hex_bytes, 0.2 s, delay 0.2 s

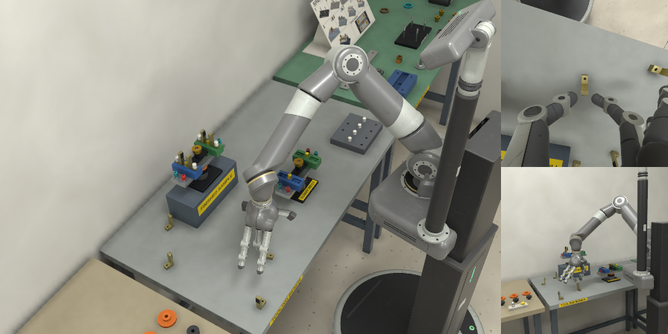R -43 1403 1130, 0 100 0, -35 0 -94, 25, tips 0 -25 176, 30 125 157, 0 23 178, -30 125 157. Base. Camera 1494, -4 69 72, 100 6 0

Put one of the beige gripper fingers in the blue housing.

7F77FA8C38008037C6DD98008397FE8008008008007D880E800800800800800800
